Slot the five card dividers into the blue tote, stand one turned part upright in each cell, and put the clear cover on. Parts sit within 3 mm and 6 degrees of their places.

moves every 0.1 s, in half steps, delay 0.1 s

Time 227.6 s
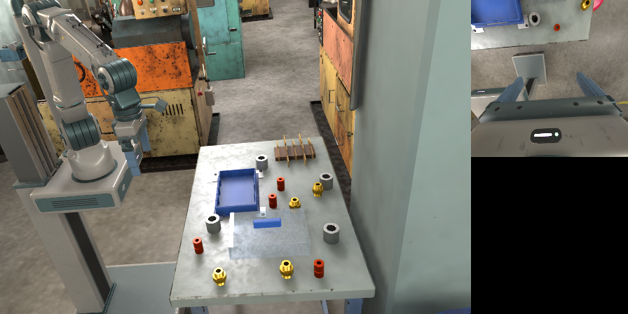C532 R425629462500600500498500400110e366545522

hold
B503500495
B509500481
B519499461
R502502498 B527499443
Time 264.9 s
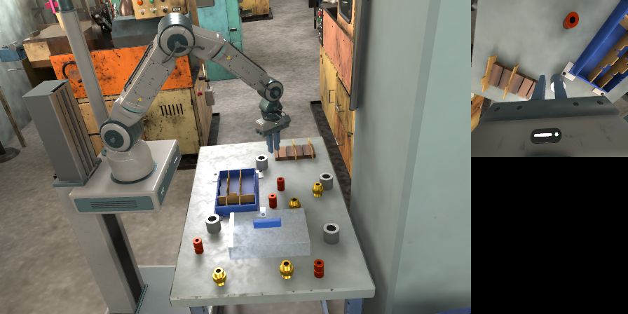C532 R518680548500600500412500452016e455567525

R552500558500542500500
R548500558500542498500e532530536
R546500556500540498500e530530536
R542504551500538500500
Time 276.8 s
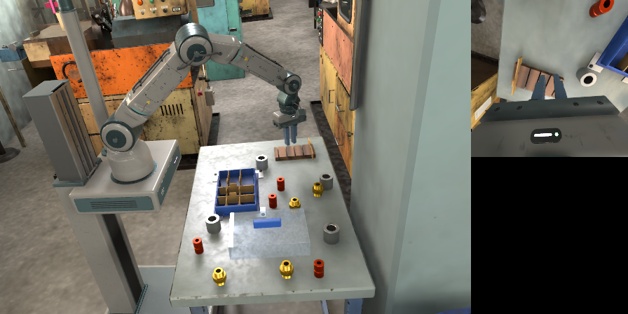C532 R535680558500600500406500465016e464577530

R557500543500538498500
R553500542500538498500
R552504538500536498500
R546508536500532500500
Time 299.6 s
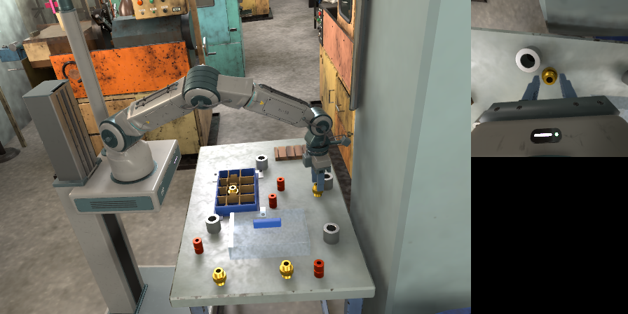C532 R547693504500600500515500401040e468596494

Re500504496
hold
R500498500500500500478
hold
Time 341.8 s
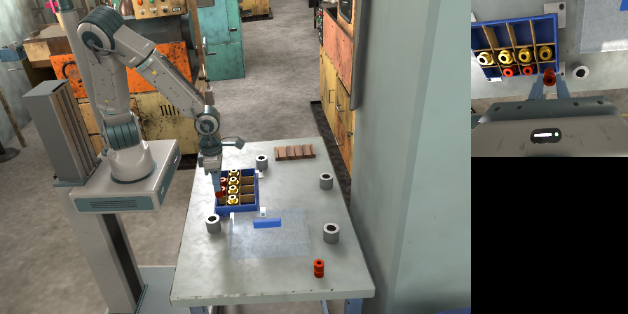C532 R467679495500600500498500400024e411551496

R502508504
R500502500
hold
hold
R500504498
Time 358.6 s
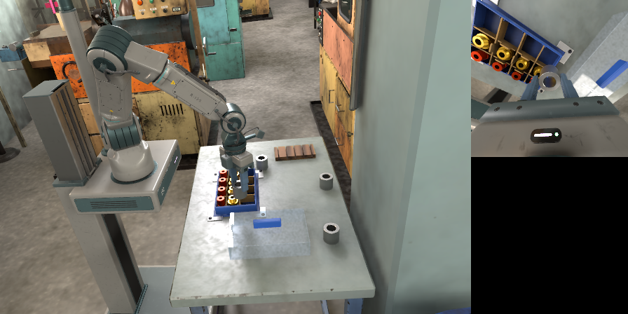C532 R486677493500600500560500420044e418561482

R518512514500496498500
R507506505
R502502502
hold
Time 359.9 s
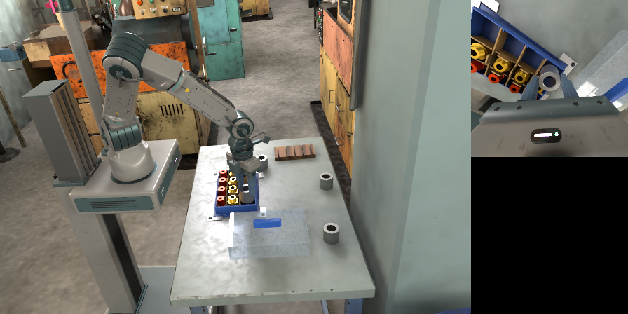C532 R490685495500600500562500422044e427566480

R500526500
R500526500
R498522500
R498514500
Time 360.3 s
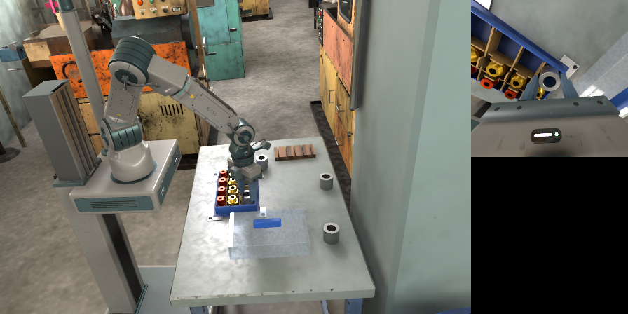C532 R490691495500600500562500422044e430568479

R500506500
hold
hold
hold
R498500500500500500510
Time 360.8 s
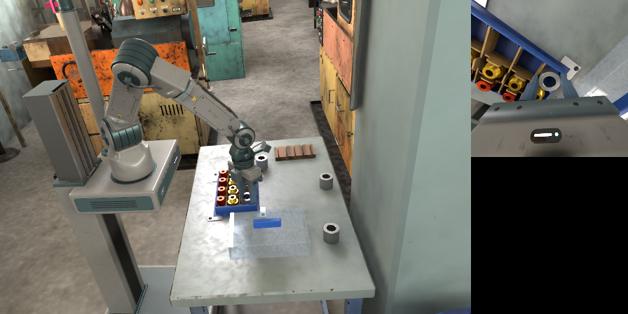C532 R490693495500600500562500422044e432569478

R498500500500500500505
hold
R500500500
R500490500
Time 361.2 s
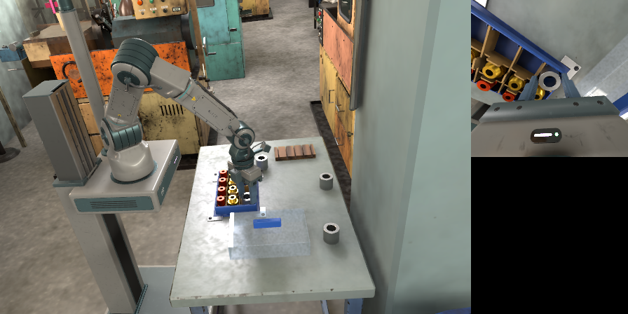C532 R489693495500600500562500422049e432569478

R500472500
R509460493e480490498
R526462481
R551472462
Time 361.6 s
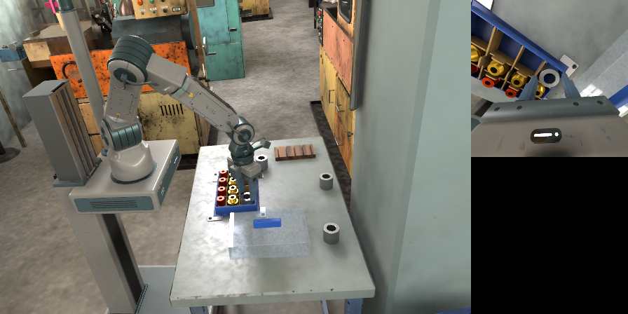C532 R490688495500600500562500422049e429568479

R573482446
R586490436500500500510
R592496432
R593498430e546562471
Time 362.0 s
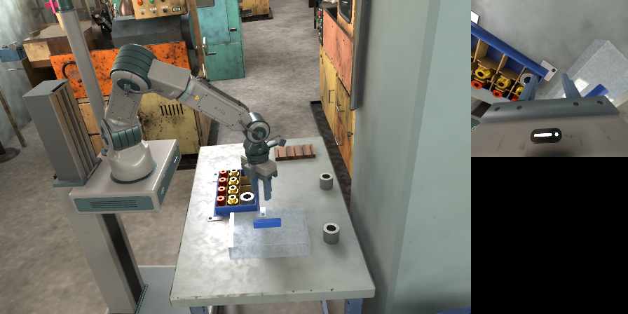C532 R503684485500600500562500422059e432573474

R593496430
R591496430
R591496430
R592498432
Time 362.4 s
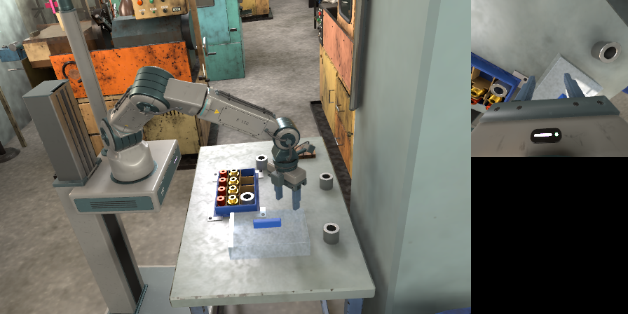C532 R522683471500600501562501422059e442586469

R592500432
R584504437
R571508448
R551514462
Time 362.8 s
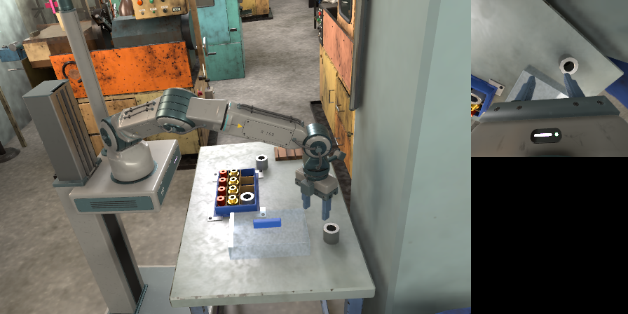C532 R540683458500600501562501422059e455601470

R533518478
R518516488
R507508495
R502504498
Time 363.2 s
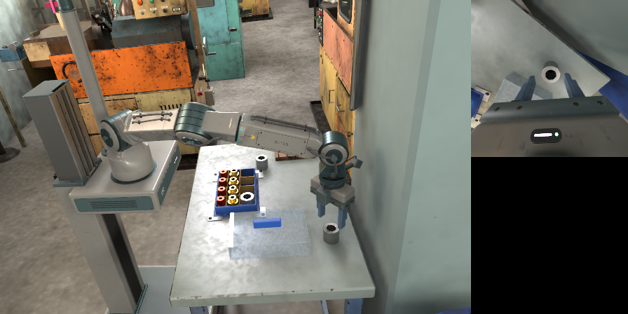C532 R547686453500600501562500422059e463612473

hold
hold
hold
R498508500
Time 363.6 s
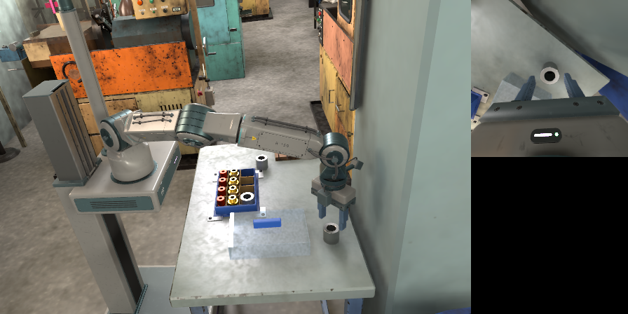C532 R548687453500600500562500422059e463612474

R498518500
R500530500
R500534500
R500528500e501520492
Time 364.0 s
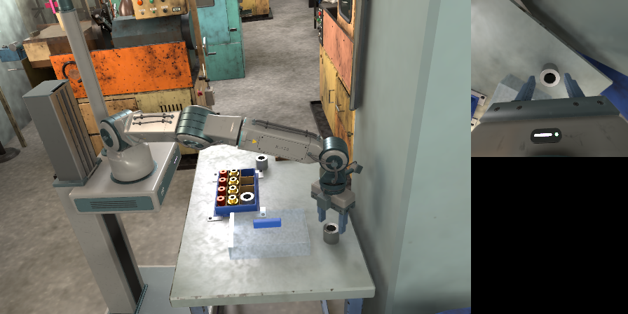C532 R547691453500600500562500422059e463614473

R500516500
hold
hold
R500500500500500500478
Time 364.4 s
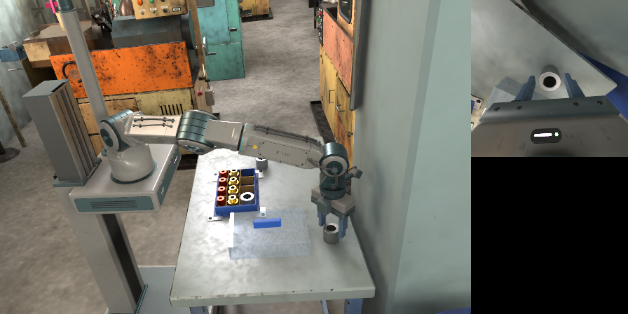C532 R547694453500600500562500422059e463616472

hold
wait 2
R500498500500500500492
R500486500
R498468502
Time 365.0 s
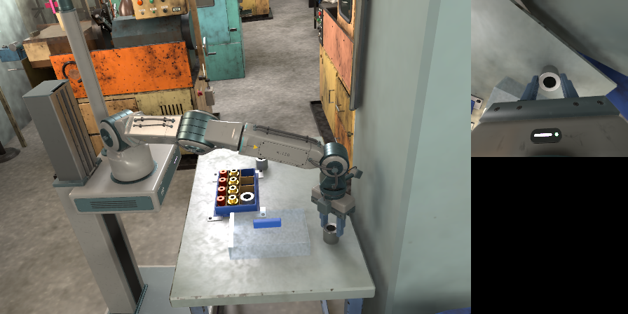C532 R547694452500600501562500422044e464616472

R491436509
R480412520
R461412540
R441430558
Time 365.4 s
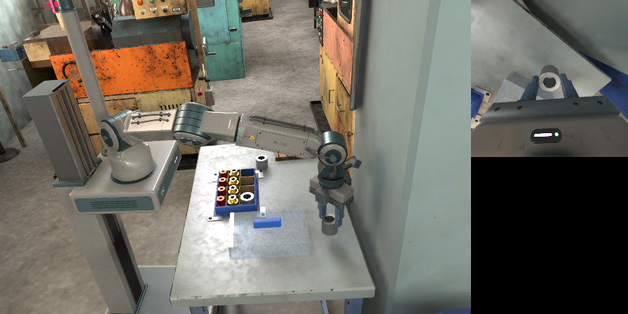C532 R545681455500600500562500422044e458604472

R425460572
R418480579e434414498
R416496583e439428503
R418498583e444432512
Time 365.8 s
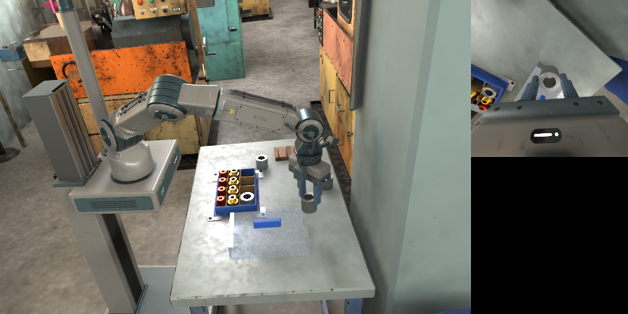C532 R532675467501600500562500422044e448589471

R418500583e450436518
R418500583
R416500583
R416500583
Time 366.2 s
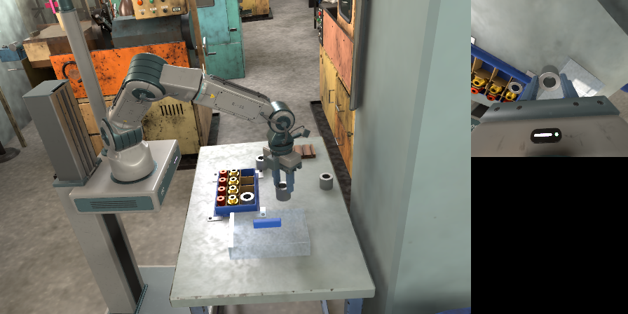C532 R515675484501600500562500422044e437576475

R418500581
R420502579e468456536
R432508569e476468531
R443512556e485478524
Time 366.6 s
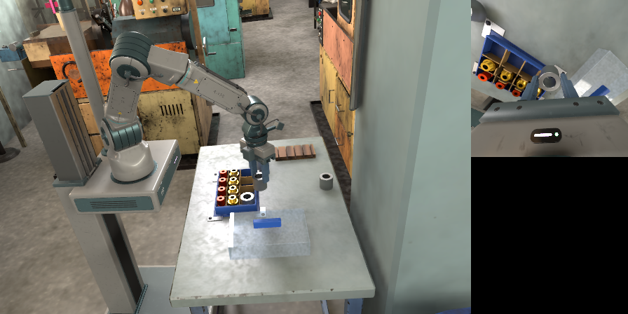C532 R497676502500600500562500422044e428564484

R464516536
R479516522
R491512509
hold
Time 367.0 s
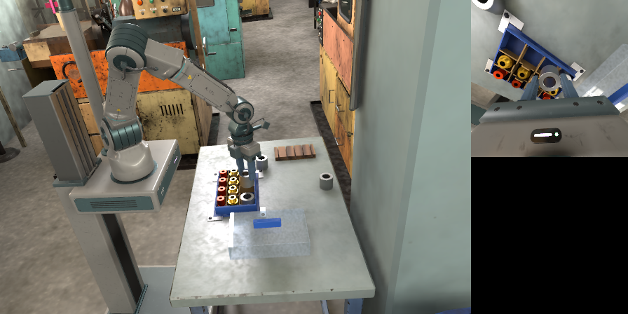C532 R490679508500600500562500422044e428562486

R500500500
hold
hold
hold
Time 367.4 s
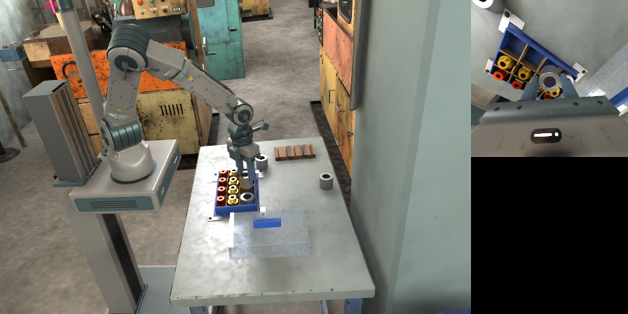C532 R490680508500600500562500422044e428562486

hold
R500502500
R500508500
R500516500
R500518500
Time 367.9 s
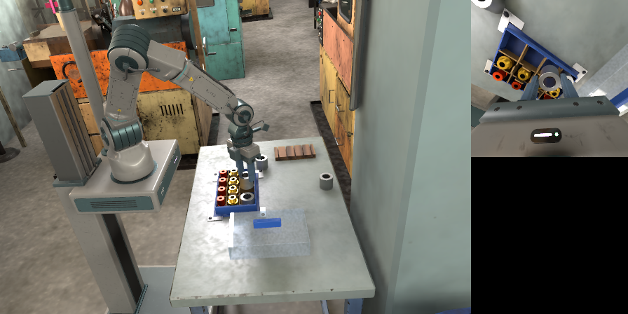C532 R490681508500600500562500422044e429563486

R500520500
R500520502
R500524502
R500528500
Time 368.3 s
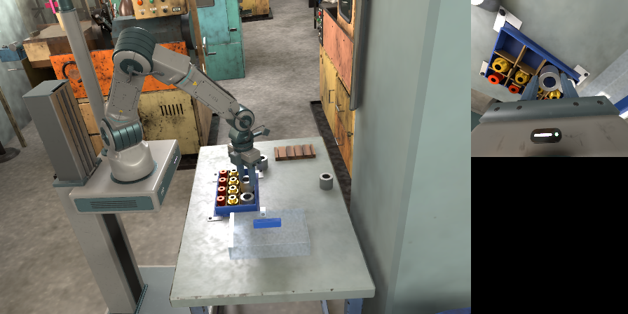C532 R490686508500600500562500422044e432565485

R500526500
R498522500
R500512500
R498508500
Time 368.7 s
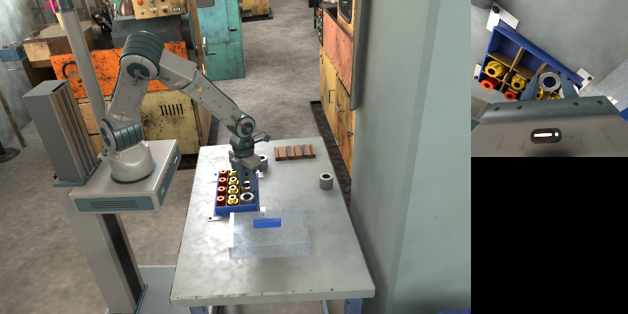C532 R490691509500600500562500422044e436567485

R500502500
hold
hold
R500500500500500500510
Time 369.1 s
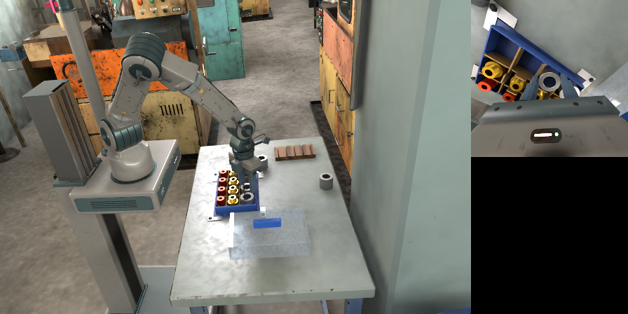C532 R490693509500600500562500422044e437568484

R500500500500500500505
hold
hold
R500488500
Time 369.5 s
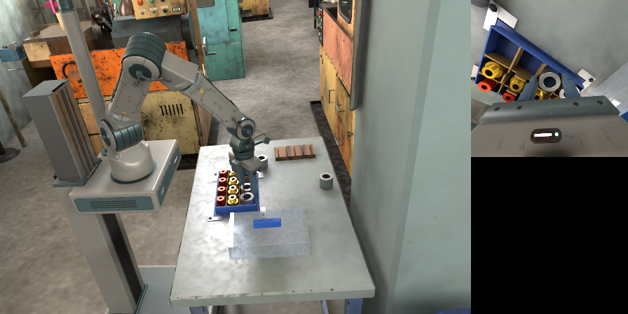C532 R490693509500600500562500422049e437568484

R500468500
R514458502
R540462503500504500500
R574474507500508500500e529520497
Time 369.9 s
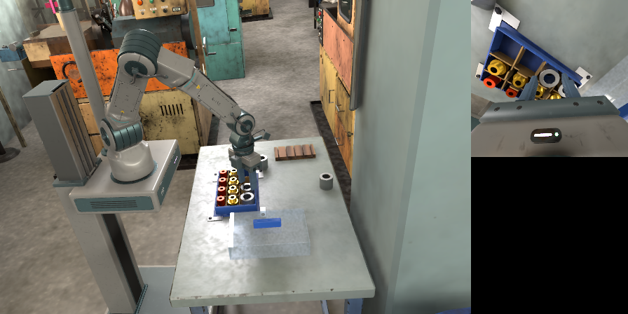C532 R491688509500600500562500422049e434566485

R602484508500514500500e555538498
R616490509500518500510e570548504
R622494510500520500500e575554511
R622496510500518500500e577558515
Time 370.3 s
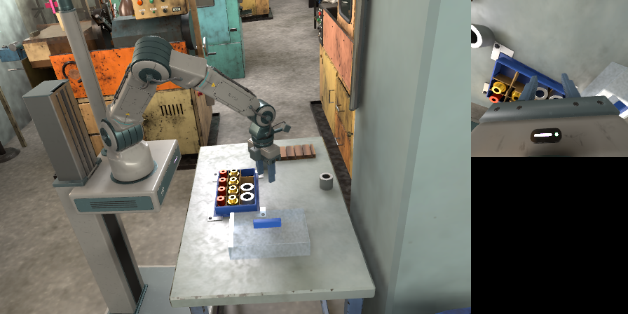C532 R509684510500600500555500417051e443572485

R622496510498518500500e576560521
R622498510498520500500
R622498510500520498500
R614502509500518498500
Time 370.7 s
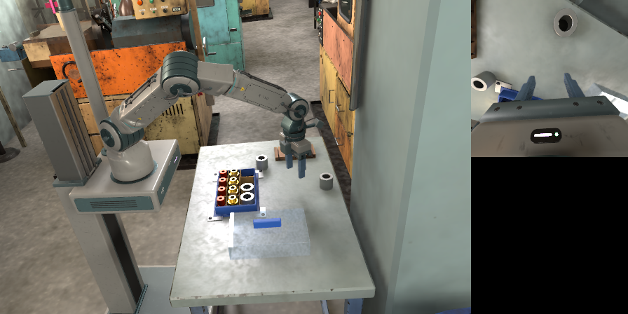C532 R536683513499600500542500409059e462588491

R598506507498516498500
R574514507498512498500
R550518504500508498500
R526516501
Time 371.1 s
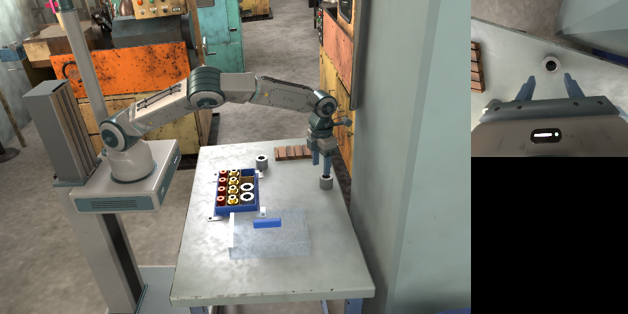C532 R554685515500600500533500405059e473600498

R510510499
R502504500
hold
hold
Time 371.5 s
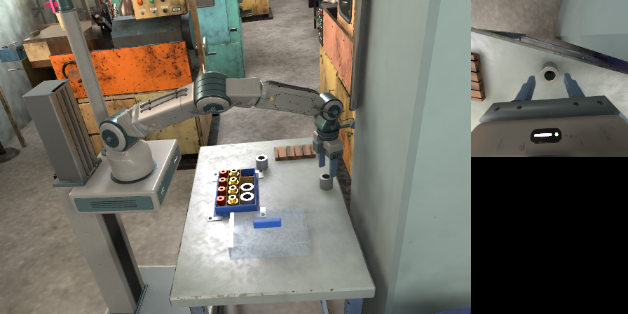C532 R557687515500600501532500405059e474602499

hold
hold
R500508500
R500520500
R500532500
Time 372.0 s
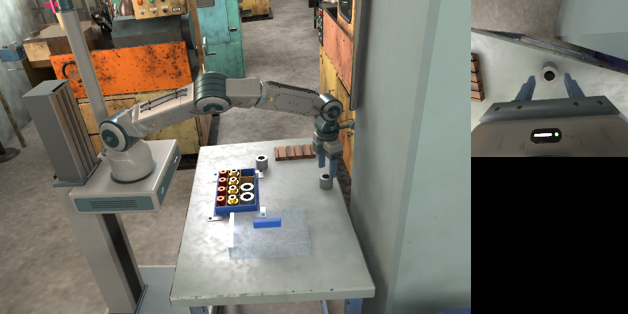C532 R556688515500600500532500405059e474602499

R500534500
R500526500
R500514498e503512494
hold
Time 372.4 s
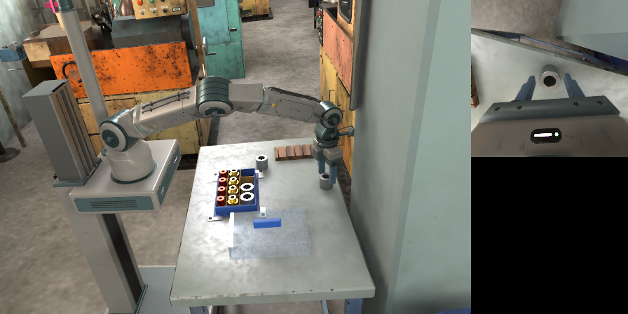C532 R557693515500600500532500405059e475605499

R498502498
hold
R500500502500500500478
hold
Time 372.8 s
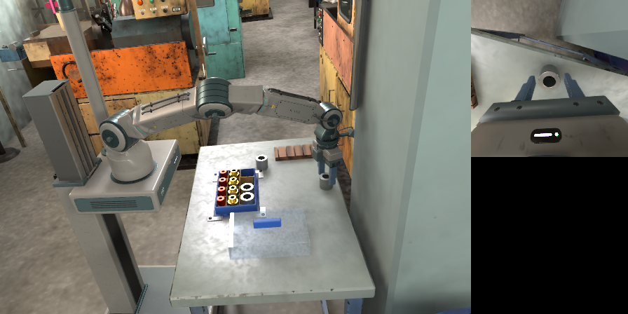C532 R556694514500600500532500405058e475606498

hold
hold
R500492500
R500480500500500500494
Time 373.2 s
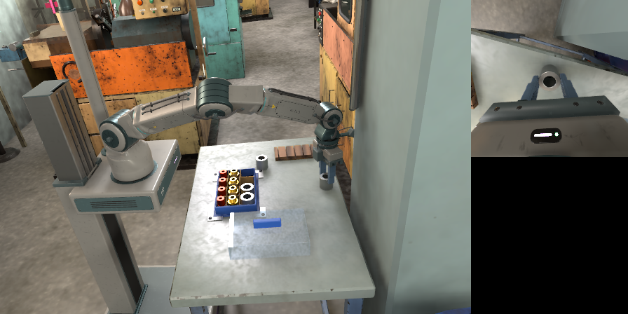C532 R556694514500600500532500405043e475606498

R490460501500498500500
R473438503500494500500
R447430506500490500500
R420440509500486500500
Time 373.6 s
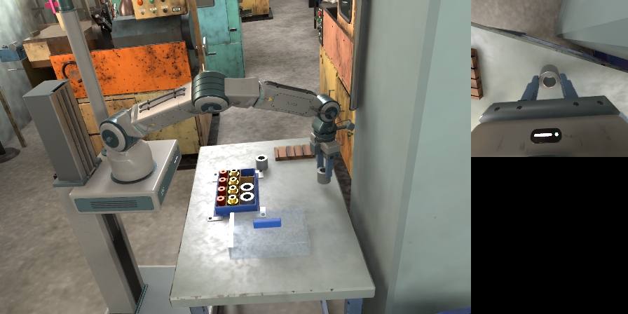C532 R553686515500600500534500406043e472600498

R400460510500484500500e431416470
R392476512500484500500e431424472
R390486511500484502500e432432478
R390490513500484502500e433434486
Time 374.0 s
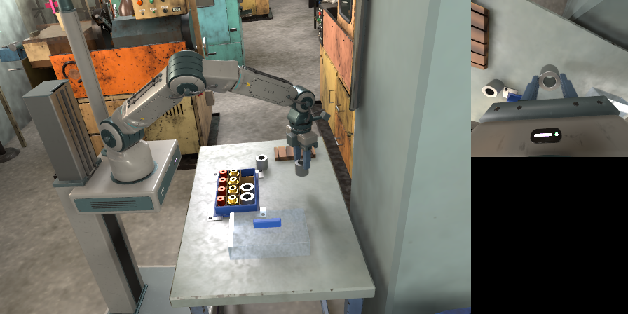C532 R534679517501600500544500410043e460584492

R390490513500484500500e432438492
R390490513500484500500e430440498
R390490511500484502500e431446502
R392494512500484502500
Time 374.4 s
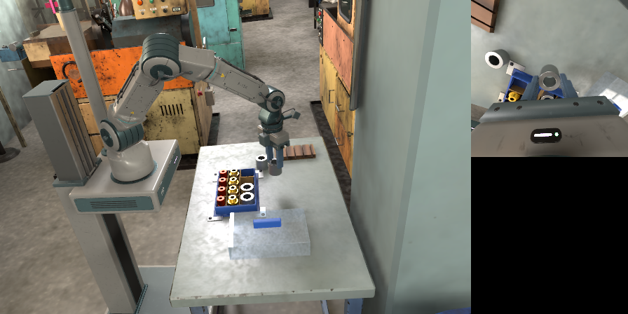C532 R512677519501600500554499416043e446571490

R404498511500486500500
R420504511502488500500
R443510507502492502500
R465514504
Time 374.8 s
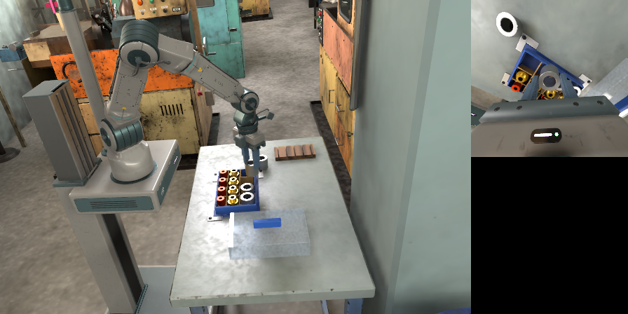C532 R493678521500600500561500421043e434562492

R484512502
R494506501
hold
hold
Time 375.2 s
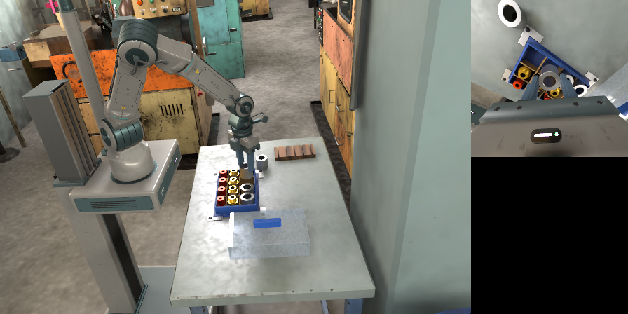C532 R490680522500600500562501422043e433561492

hold
R500504500
R498510498
R498516500
R498520500
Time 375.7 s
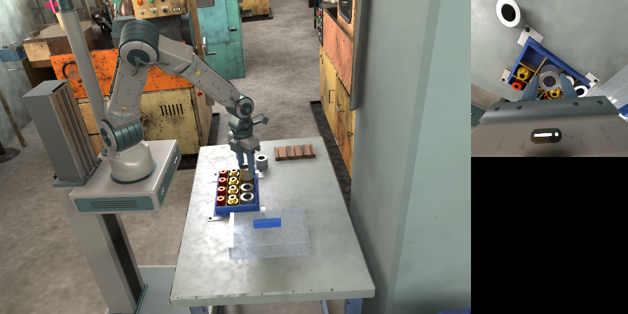C532 R490682521500600500562500422043e433562492

R500522500
R500522500
R500522500e517514494
R500526500e519516494
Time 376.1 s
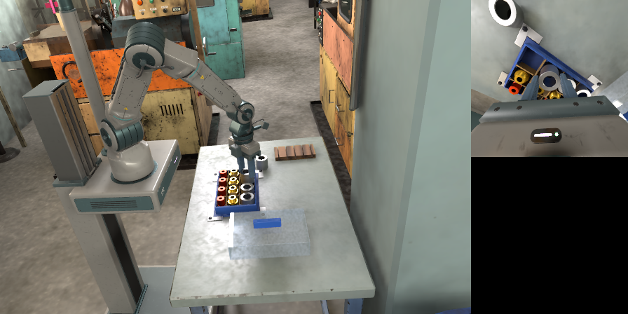C532 R490687521500600500562501422043e437564492

R500526500e519514496
R500522500e516512500
R498514500e512508499
R498508500e506504499
